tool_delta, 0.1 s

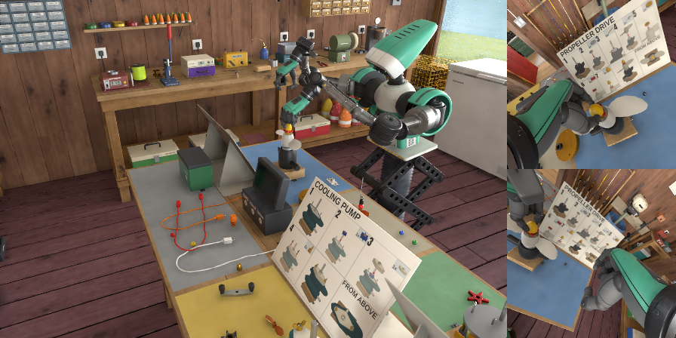R 141 514 1768, 0 100 0, -91 0 -41, 25, tips 16 19 107, 17 75 108, 6 44 74, -10 40 66, -21 39 59. L 141 601 1550, -7 99 14, 92 1 40, 11, tips 16 -29 124, 16 -65 125, 7 -45 63, -10 -43 56, -22 -42 51. Base. Camera 1657, -1 46 89, 100 1 0

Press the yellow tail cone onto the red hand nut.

R500501500t500500500i500501500m500500500r500500500l500500500 L500500500499500500489t503469487i506531486m500500500r500500500l500501500
